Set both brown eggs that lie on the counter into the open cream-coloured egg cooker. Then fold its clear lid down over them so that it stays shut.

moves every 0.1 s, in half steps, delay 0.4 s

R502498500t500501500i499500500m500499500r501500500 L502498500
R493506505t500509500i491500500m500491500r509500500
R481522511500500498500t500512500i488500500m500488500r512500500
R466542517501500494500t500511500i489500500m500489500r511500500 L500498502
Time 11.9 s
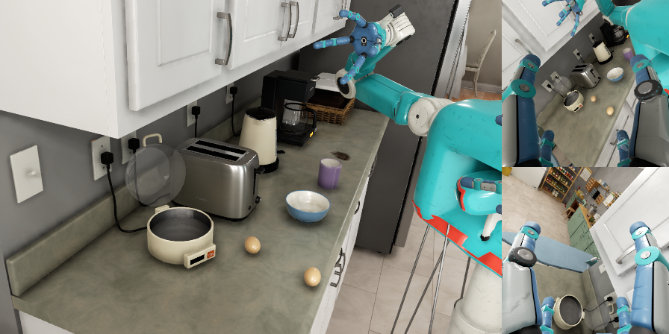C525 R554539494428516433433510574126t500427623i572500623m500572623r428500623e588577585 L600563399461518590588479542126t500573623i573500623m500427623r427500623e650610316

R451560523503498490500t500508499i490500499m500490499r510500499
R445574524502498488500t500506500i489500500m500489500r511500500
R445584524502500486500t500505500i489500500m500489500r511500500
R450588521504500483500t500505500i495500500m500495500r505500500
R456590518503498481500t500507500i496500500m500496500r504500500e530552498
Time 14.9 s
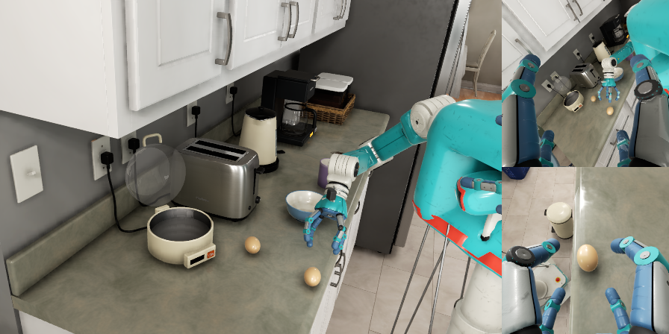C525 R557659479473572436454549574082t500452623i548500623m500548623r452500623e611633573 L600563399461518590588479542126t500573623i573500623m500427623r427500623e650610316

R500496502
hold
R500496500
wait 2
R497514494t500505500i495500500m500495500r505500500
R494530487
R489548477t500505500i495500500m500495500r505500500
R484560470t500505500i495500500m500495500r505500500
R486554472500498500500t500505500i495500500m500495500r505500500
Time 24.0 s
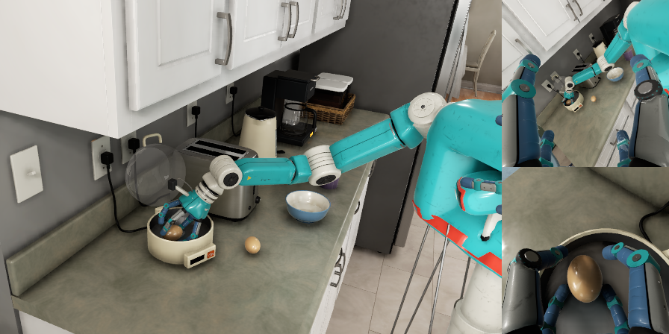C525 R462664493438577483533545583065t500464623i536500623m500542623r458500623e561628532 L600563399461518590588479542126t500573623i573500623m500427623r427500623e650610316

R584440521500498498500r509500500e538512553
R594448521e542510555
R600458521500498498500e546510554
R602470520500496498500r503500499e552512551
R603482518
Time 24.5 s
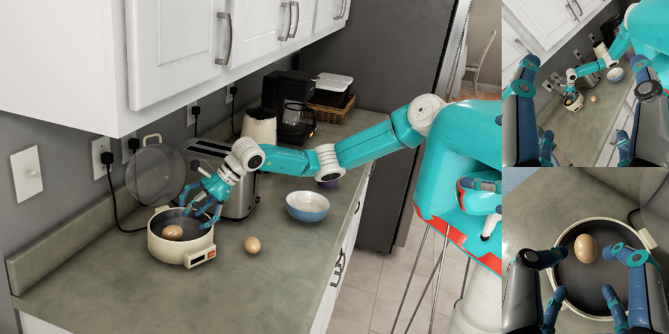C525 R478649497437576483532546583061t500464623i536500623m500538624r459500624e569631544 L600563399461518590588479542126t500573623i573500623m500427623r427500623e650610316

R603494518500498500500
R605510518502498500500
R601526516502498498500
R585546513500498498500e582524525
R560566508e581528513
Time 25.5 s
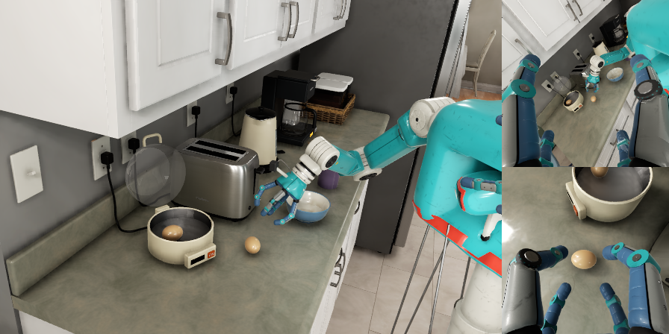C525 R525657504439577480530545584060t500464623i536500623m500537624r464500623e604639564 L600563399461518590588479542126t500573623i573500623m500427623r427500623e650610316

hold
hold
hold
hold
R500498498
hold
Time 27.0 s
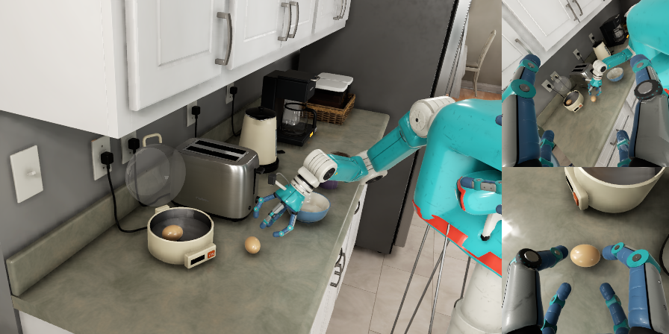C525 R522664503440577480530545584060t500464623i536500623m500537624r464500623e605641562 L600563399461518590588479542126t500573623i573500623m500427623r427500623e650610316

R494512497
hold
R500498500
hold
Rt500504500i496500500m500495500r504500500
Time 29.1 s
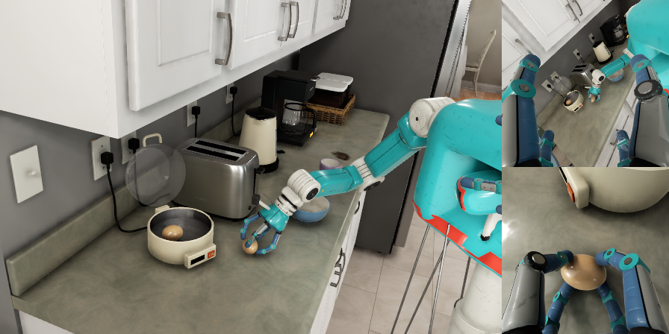C525 R514676501440577480530545584043t500472623i525500623m500528623r472500623e602644557 L600563399461518590588479542126t500573623i573500623m500427623r427500623e650610316

R456426506500500502500
R437428509500502502500e438476490
R425434510e433474483
R417442510498502500500
R411452510498504500500
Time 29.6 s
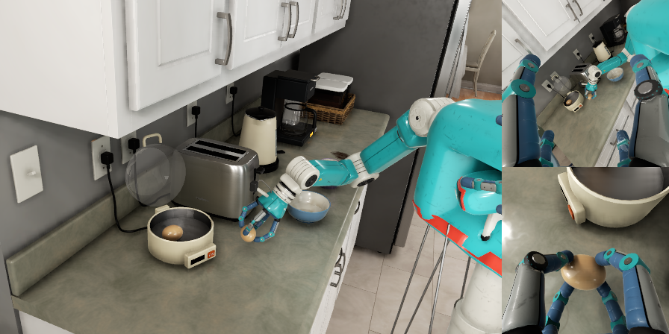C525 R509663502439577480530545584043t500472623i525500623m500528623r471500623e595640559 L600563399461518590588479542126t500573623i573500623m500427623r427500623e650610316

R407460511
R403468511500502502500
R403476511500502502500
R406486509500502502500
R414498508500502502500e451472452
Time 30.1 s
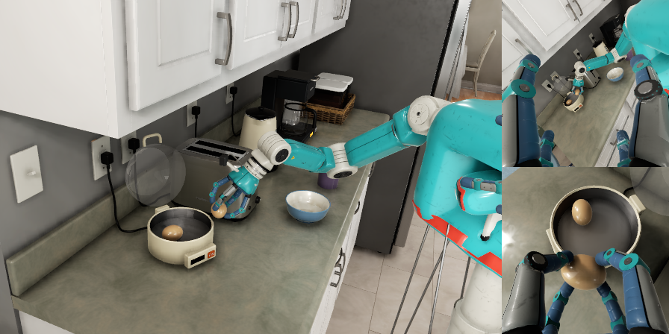C525 R486649504439577481532546583043t500472623i525500623m500528623r472500623e576631553 L600563399461518590588479542126t500573623i573500623m500427623r427500623e650610316

R438510503e466484456
R462514499
R484510500
hold
hold
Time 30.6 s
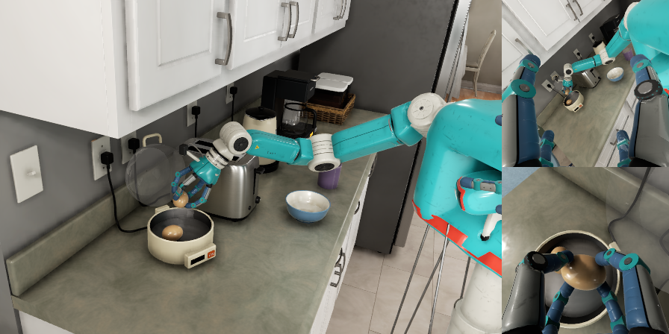C525 R462648507438577482533546583043t500472623i525500623m500528623r472500623e562622542 L600563399461518590588479542126t500573623i573500623m500427623r427500623e650610316

hold
hold
hold
R502498502
hold
hold
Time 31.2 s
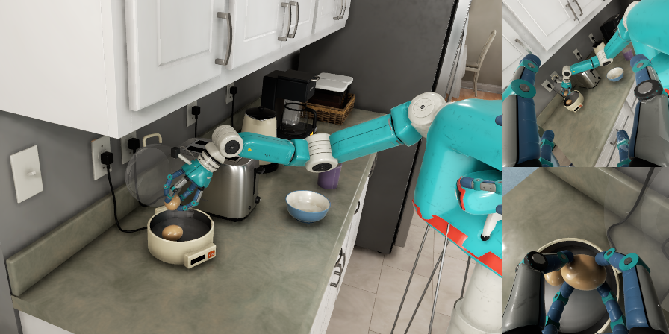C525 R460649507438576482532546583043t500472623i525500623m500528623r472500623e561622540 L600563399461518590588479542126t500573623i573500623m500427623r427500623e650610316

hold
R495510497501500494500
R489524493504502487500
R489540493506502483500
R492550497505500481500m499486495r513499495
R498548498504500487500
R500536500
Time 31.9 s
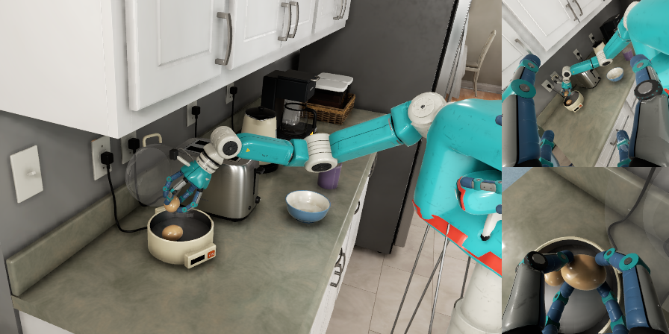C525 R459652506441579484535543583043t500472623i525500623m500528623r472500623e558621538 L600563399461518590588479542126t500573623i573500623m500427623r427500623e650610316

R502526502
R502518502i488499495m499486495
Ri488499495m499486495
Ri488499495m499486495
R502504502m499486496r513499496
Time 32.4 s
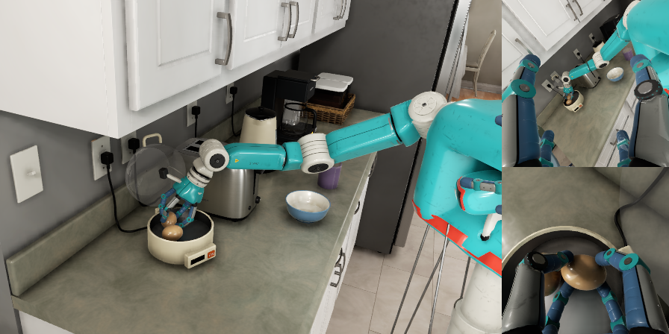C525 R458664506449585486539537584043t500472623i525500623m500528623r472500623e556619531 L600563399461518590588479542126t500573623i573500623m500427623r427500623e650610316

Rm499486496r513499496
R502504502500500498500t500508497i491499497m499489497r510499497
Rt500503499i497500499m500496499r503500499
Rt500499500i501500500m500501500r499500500
Rt500498500i502500500m500502500r498500500
Rt500497500i503500500m500503500r497500500
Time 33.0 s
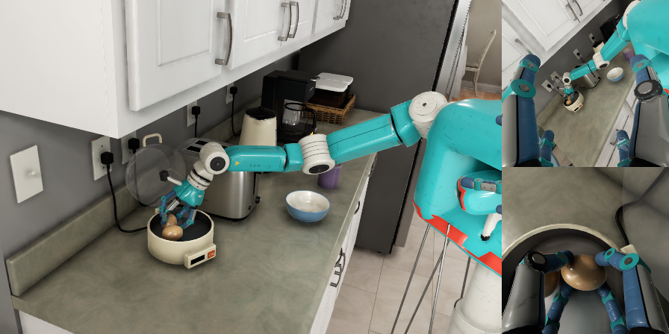C525 R458665506448584486539538584043t500472623i525500622m500528623r472500623e556619531 L600563399461518590588479542126t500573623i573500623m500427623r427500623e650610316

Rt500496500i504500500m500504500r496500500
Rt500496500i506500500m500504500r495500500
hold
Rt500499500i504500500r499500500
hold
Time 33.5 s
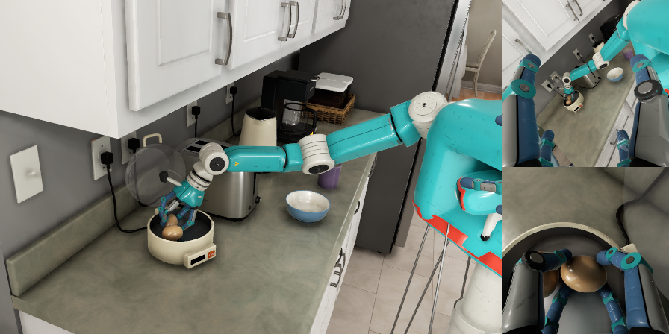C525 R458666506449585486539537584049t500468623i528500623m500531623r469500623e556619531 L600563399461518590588479542126t500573623i573500623m500427623r427500623e650610316

R502494502
R508480503
R517466504500502502500
R527450506501504504500e519514532
R534440509501508506500e521516535
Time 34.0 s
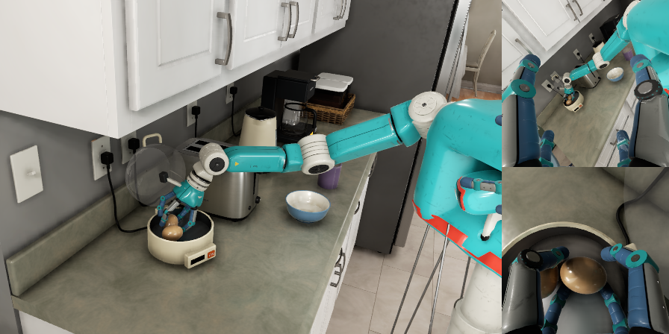C525 R458666506449585486539537584056t500465623i534500623m500534623r466500623e556619531 L600563399461518590588479542126t500573623i573500623m500427623r427500623e650610316

R527438506504516514500
R519442503505524520500e516506528
R514450500505530522500e508492529
R510456501503530522500e500482526
R508458499503530522500e495478521
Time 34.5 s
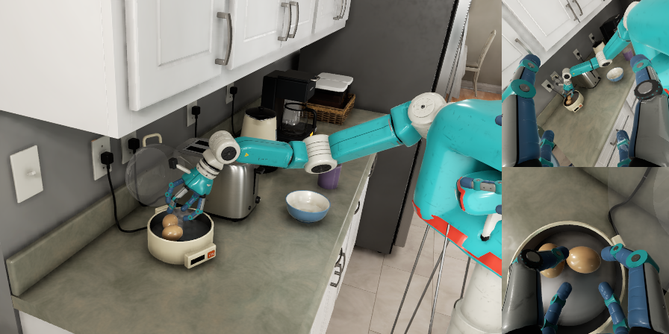C525 R464653507443582491543538582056t500465623i534500623m500534623r466500623e560622539 L600563399461518590588479542126t500573623i573500623m500427623r427500623e650610316

R506460499505530522500e489476512
R504462497505530522500e485466508
R504462497505530524500e473440512
R502462498505530524500e467420511
R502464502505530522500e465418499
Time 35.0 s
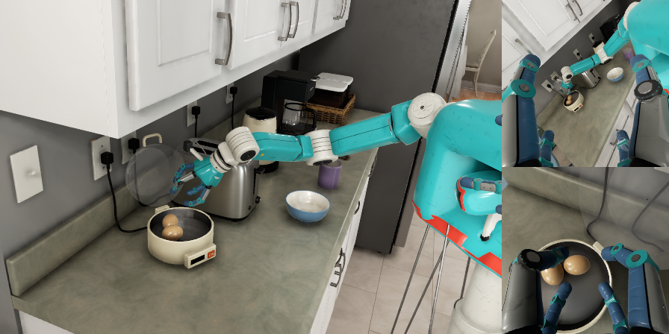C525 R466641508428568513555545570056t500465623i534500623m500534623r466500623e560618545 L600563399461518590588479542126t500573623i573500623m500427623r427500623e650610316

R500464502503530522500e466424485
R500464502503530522500e470434476
R498460502505530522500e473446465
R496458503505530522500e476458459
R492454503505530520500e477466453
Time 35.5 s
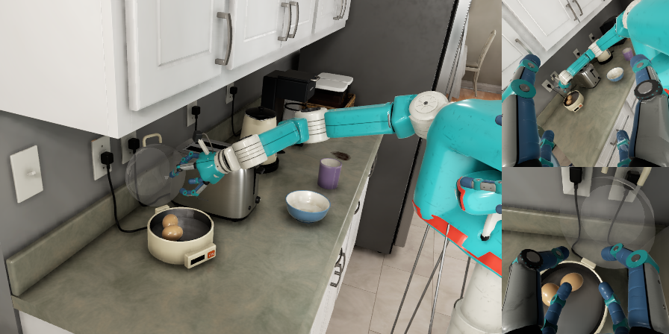C525 R466631508422550537562555556056t500465623i534500623m500534623r466500623e552599546 L600563399461518590588479542126t500573623i573500623m500427623r427500623e650610316

R491452505505526520500e480468454
R489458508502520516500e488470469
R489466510501512508500e491472479
R495478507501506504500
hold
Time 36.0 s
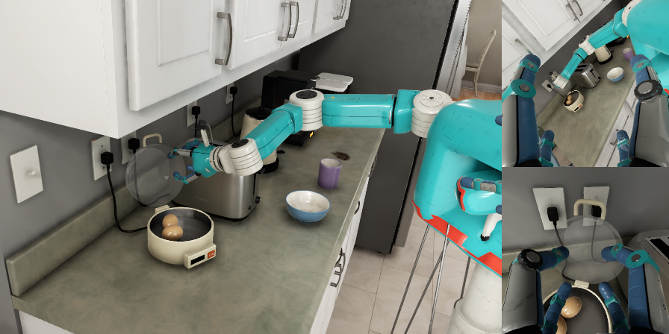C525 R464619509427533560563565542056t500465623i534500623m500534623r466500623e546588535 L600563399461518590588479542126t500573623i573500623m500427623r427500623e650610316

hold
hold
R489496512500498500500t500509500i492500501m500491500r508500501e501490504
R475492524t500513500i489500501m500488500r511500501e498480500
R461486536500496498500t500513500i488500500m500488500r512500500e498468500
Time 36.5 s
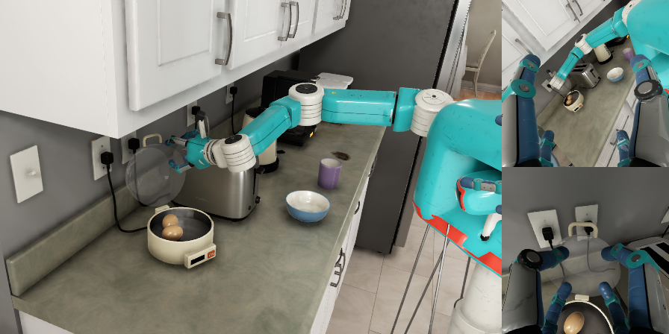C525 R462614511429529564563568539056t500465623i534500623m500534623r466500623e544584532 L600563399461518590588479542126t500573623i573500623m500427623r427500623e650610316

R451488543500494498500t500504499i495500499m500495499r505500499e498466500
R448490548t500507497i490500496m500489496r511500496e497478494
R450496545500498500500t500502499i497500499m500497499r503500499e497490490
R458496534t500505499i494500498m500494498r506500498e496492484
R469498526500498500500t500506498i492500497m500492497r508500497e496500488
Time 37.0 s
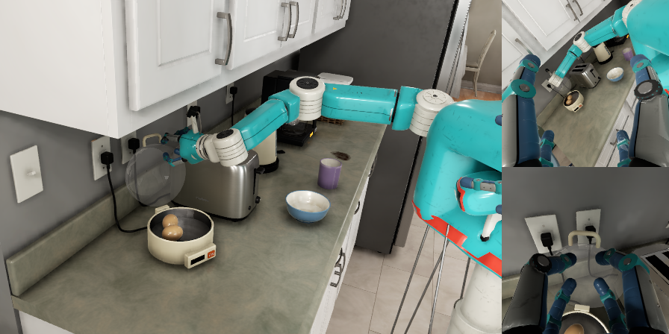C525 R454613518427529562562567540032t500478623i524500623m500523623r476500623e544578532 L600563399461518590588479542126t500573623i573500623m500427623r427500623e650610316

R478498519t500498501i501500501m500502501r499500501e497506490
R484502516m500505503
R484504516i506500503m500509504
R486506516m500508504
R493504509i501500501m500508503r498500501
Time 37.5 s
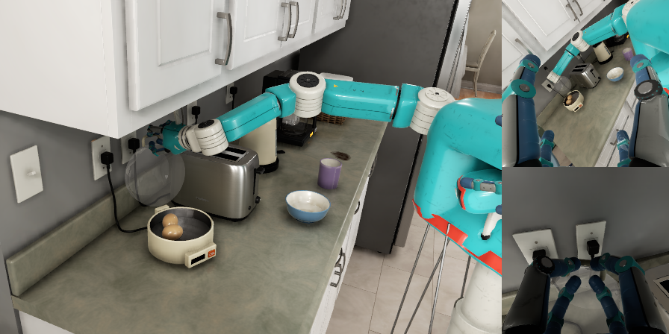C525 R444612526427529561562567541016t500484621i515500620m500514620r485500620e543577529 L600563399461518590588479542126t500573623i573500623m500427623r427500623e650610316

Rm500508502
hold
Rm500508501
hold
R500502502
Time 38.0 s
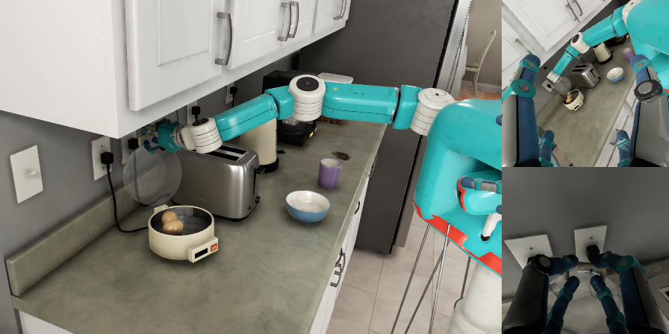C525 R441613529427529561561567541026t500479623i521500623m500519623r480500623e543578527 L600563399461518590588479542126t500573623i573500623m500427623r427500623e650610316

hold
R500504502t500505500i495500500m500498501r505500500
R497508505m500496500
R495510507498500500500i495500500m500495500r505500500
Rt500505500i494500500m500495500r505500500
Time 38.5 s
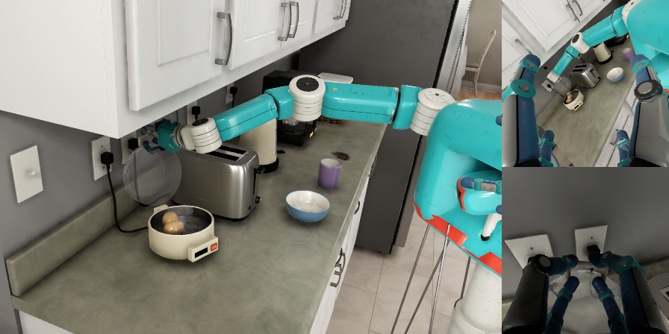C525 R441613529427529561561567541029t500479623i520500623m500522623r479500623e543578527 L600563399461518590588479542126t500573623i573500623m500427623r427500623e650610316

Ri495500500m500497501r505500500
R505500495t500504500i494500500m500497501r505500500
R514496488498500498500t500505500m500496501r505500500
R530490472495500497500t500501500i497500499m500499500r503500499
R544488456495500495500t500505498i492500496m500494497r508500496
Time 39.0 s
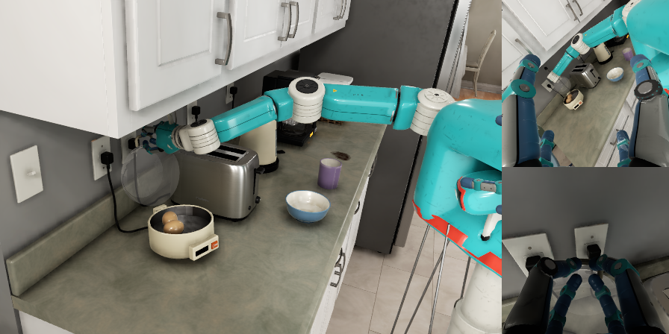C525 R440614530427530561561567541014t500486623i513500624m500513623r486500623e543579526 L600563399461518590588479542126t500573623i573500623m500427623r427500623e650610316

R555490444493500493500t500507496i489500494m500490494r511500494
R562496435493500491500t500506497m500491495
R565504432492502489500i492500496
R563512433492502489500t500498502i503500502m500502502r497500502
R562522435490500489500t500501500i498500499m500498499r502500499
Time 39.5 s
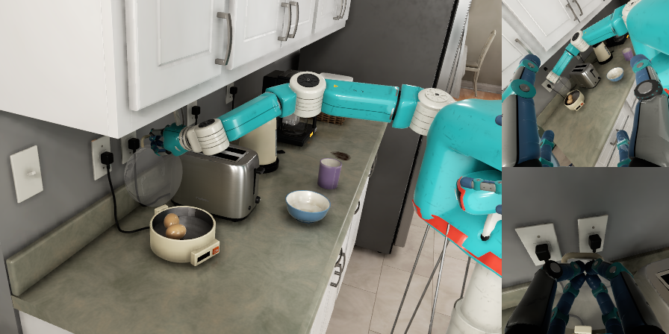C525 R449613520428535560564566538003t500492622i507500622m500508622r493500621e544575530 L600563399461518590588479542126t500573623i573500623m500427623r427500623e650610316

R560530437491500491500t500505497i492500496m500492496r507500496
R559540441493500491500t500501500i501500501m500500501r499500501
R555548444492500489500i502500501e495516476
R549554449492500489500e494520471
R546562451492500489500m500499500
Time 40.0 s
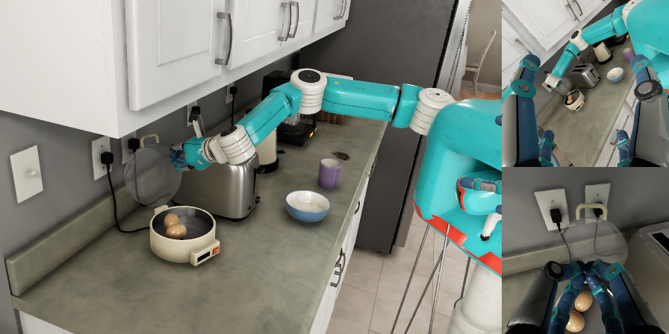C525 R465619502432546557570563533003t500492622i507500622m500508622r493500622e543575528 L600563399461518590588479542126t500573623i573500623m500427623r427500623e650610316

R543568458492500489500
R537572465491502491500
R532578469491502491500
R527580474490500489500
R518572481493500491500
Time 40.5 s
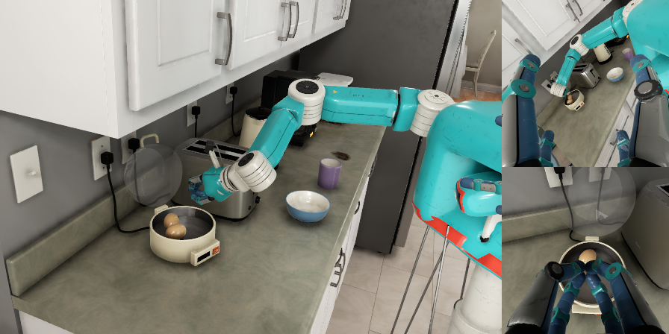C525 R478635488437557553576558529005t500491623i509500623m500509624r491500623e542582521 L600563399461518590588479542126t500573623i573500623m500427623r427500623e649610316

R511560490495500493500
R507540495
R506526497495498497500
R504518499
R502516500498500498500
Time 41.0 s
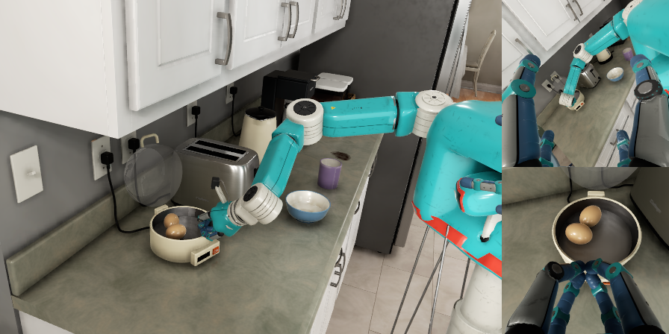C525 R483656481442565549581554524005t500491623i509500623m500509624r491500623e543593516 L600563399461518590588479542126t500573623i573500623m500427623r427500623e650610316

R502508500
hold
hold
hold
hold
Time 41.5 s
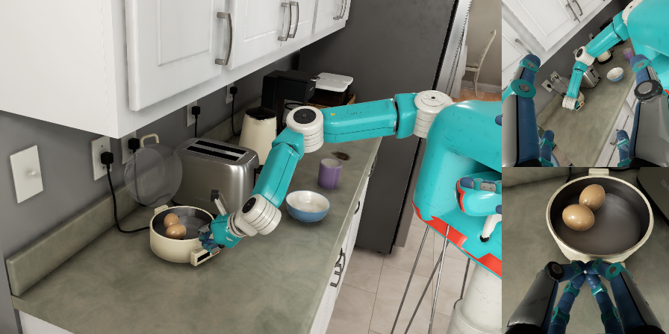C525 R484662481443567547582553524005t500491623i509500623m500509624r491500623e544596515 L600563399461518590588479542126t500573623i573500623m500427623r427500623e650610316

Rt500496500i505500500m500504500r495500500
Rt500488500i513500500m500512500r487500500
Ri512500500r488500500
Rm500509500
hold
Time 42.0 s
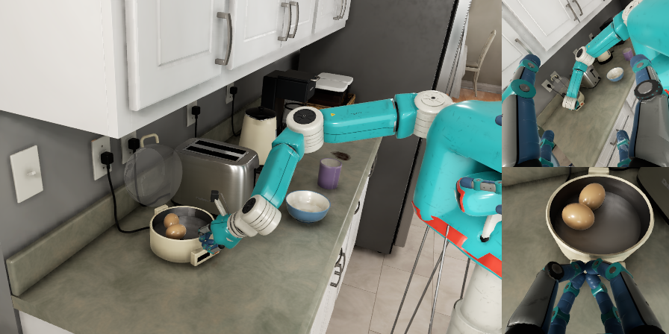C525 R484662481443567547582553524006t500490623i509500623m500510624r491500623e544596515 L600563399461518590588479542126t500573623i573500623m500427623r427500623e650610316

hold
R504496499
R509490493
R518478485
R531458476
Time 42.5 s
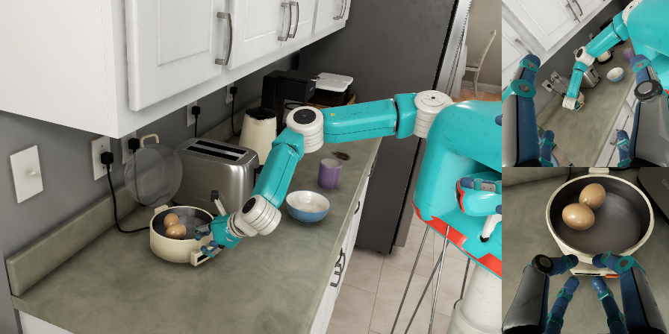C525 R484662481443567547582553524029t500479623i521500623m500521623r479500623e544596515 L600563399461518590588479542126t500573623i573500623m500427623r427500623e650610316

R538442470
R542426468
R540420470
R531432478
R522456485
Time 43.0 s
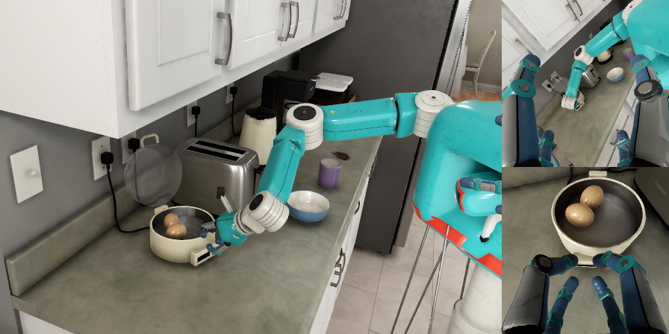C525 R490654476443567547582553524029t500479623i521500623m500521623r479500623e543592515 L600563399461518590588479542126t500573623i573500623m500427623r427500623e650610316

R511478492
hold
hold
R490490514t500501500i499500500m500498500r501500500
R478480527502500502500t500505498i494500498m500493497r506500498
